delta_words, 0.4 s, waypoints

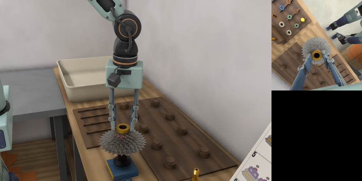R -23 397 661, -1 100 2, -100 -2 2, 40. Base. Camera 574, 1 41 91, 100 -3 0

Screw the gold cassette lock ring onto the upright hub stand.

R right 1 away 2 tipnear 1 cw 45 tipleft 1 close 8 B500500500
